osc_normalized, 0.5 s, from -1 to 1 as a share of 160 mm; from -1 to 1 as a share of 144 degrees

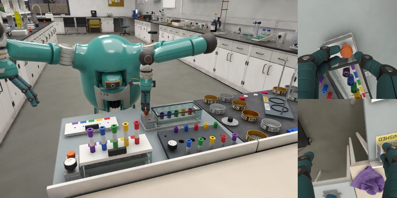R 553 -316 237, 1 0 -100, 0 100 0, 126, tips 0 -75 146, 12 74 147, -12 74 147. L 364 163 95, 3 -1 -100, -97 23 -3, 26, tips 0 22 145, 12 -21 146, -12 -21 146. Camera 1217 45 527, -90 14 -41, 15 99 1

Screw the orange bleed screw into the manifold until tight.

[0.000, 0.000, 0.000, 0.000, 0.000, 0.000, -1.00, 0.000, 0.000, 0.000, 0.000, 0.000, 0.000, 0.000, 0.000, 0.000, 0.005, -0.012, -0.002, 0.000, 0.004, 0.408, 0.59, 0.000, 0.000, 0.000, 0.000, 0.000, 0.000, 0.000, 0.000, 0.000]
